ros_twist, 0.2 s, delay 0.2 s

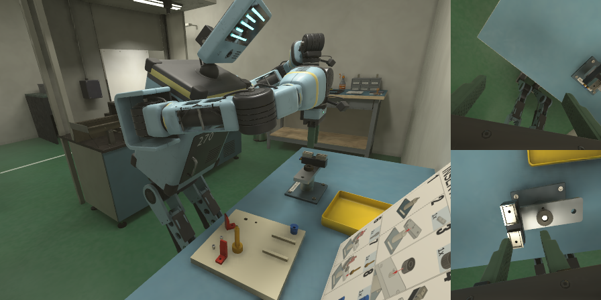R 470 83 174, -1 1 -100, -1 -100 -1, 41. L 389 320 295, 0 1 -100, 38 -93 0, 110. Base. Camera 625 -714 434, -51 79 -34, 85 53 -4

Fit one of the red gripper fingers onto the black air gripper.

right_twist: {linear: {x: -0.078, y: -0.215, z: -0.026}, angular: {x: 0.02, y: -0.03, z: 0.57}}
right_gripper: {position: 0.041}
left_twist: {linear: {x: 0.000, y: 0.000, z: 0.000}, angular: {x: 0.00, y: 0.00, z: 0.00}}
left_gripper: {position: 0.110}
cmd_vel: {linear: {x: 0.000, y: 0.000}, angular: {z: 0.00}}
